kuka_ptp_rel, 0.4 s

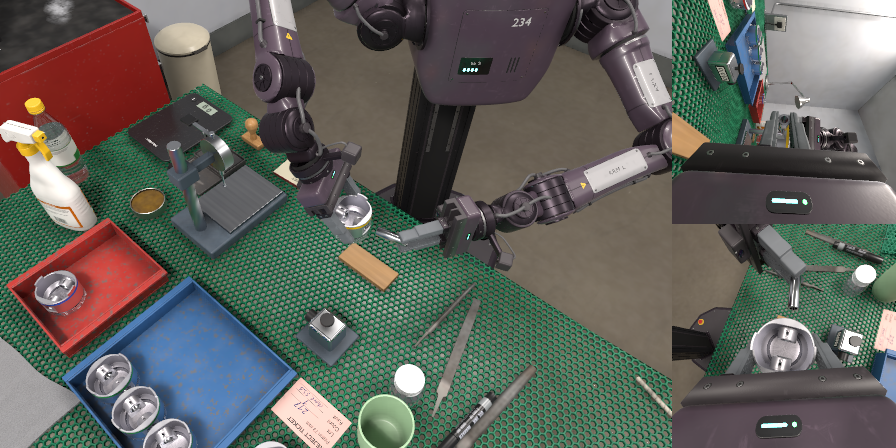R joints -3 133 -15 118 -15 43 -102, 444 -307 172, 20 50 -84, 93 -37 -1, 73. L joints 60 22 -83 95 0 4 -28, 502 -222 178, 25 -97 0, 0 0 100, 15. Torso joints 598. Camera 983 -379 852, -61 5 -79, 6 100 1

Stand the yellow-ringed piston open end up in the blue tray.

R: GRIP(55.0)
L: PTP_REL {A1 -0.32, A2 -0.96, A3 -0.23, A4 -0.71, A5 0.28, A6 -0.21, A7 -0.45}
L: GRIP(0.0)
